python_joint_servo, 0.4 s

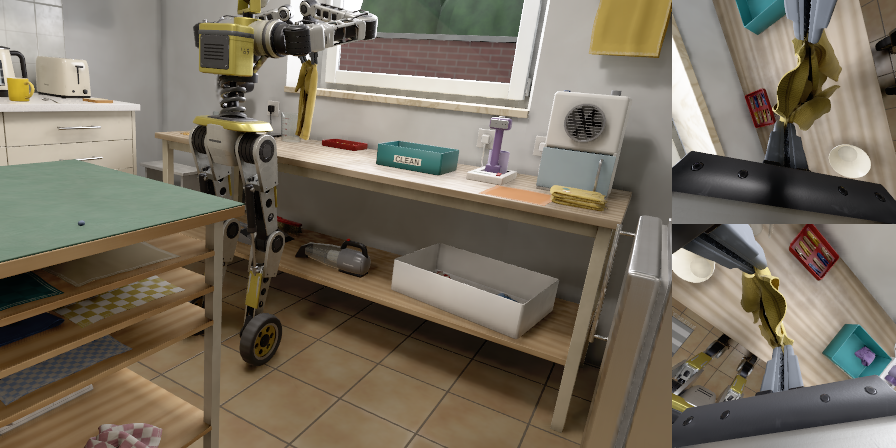R joints 105 24 -78 109 93 -101 31, 403 -43 1178, 29 0 -96, 78 -58 23, 3. L joints 100 34 -76 107 87 -85 -50, 465 55 1178, 36 -26 -89, -74 50 -45, 3. Torso joints 479. Base. Camera -1413 -1326 1121, 82 50 -28, 54 -84 8
right.servo_j([1.838, 0.410, -1.359, 1.901, 1.616, -1.769, 0.546])
right.gripper.move(0.003)
left.servo_j([1.746, 0.593, -1.333, 1.865, 1.522, -1.482, -0.865])
left.gripper.move(0.003)
torso.move(0.479)
base.move(0.000, 0.000, 0.000)

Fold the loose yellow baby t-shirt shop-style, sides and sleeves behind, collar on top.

right.servo_j([1.849, 0.434, -1.371, 1.968, 1.525, -1.753, 0.339])
right.gripper.move(0.001)
left.servo_j([1.774, 0.598, -1.344, 1.972, 1.454, -1.528, -0.539])
left.gripper.move(0.000)
